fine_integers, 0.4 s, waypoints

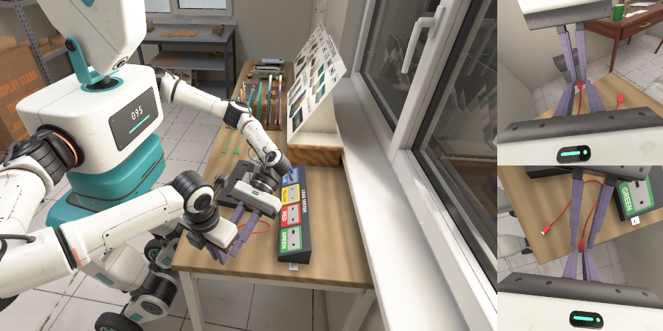R 432 -200 53, 7 19 -98, 94 -34 0, 11. L 443 -172 53, -30 -82 -48, -94 34 1, 28. Base. Camera 608 -595 657, -20 77 -61, 97 25 0
43243,-20006,5310,-24642,-17330,-2605,1134,44300,-17244,5308,12394,-17678,7266,2830,0,0,0

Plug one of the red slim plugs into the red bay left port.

43243,-20009,5308,-24641,-17327,-2607,0,44339,-17222,5257,12401,-17680,7270,30,25,3,4
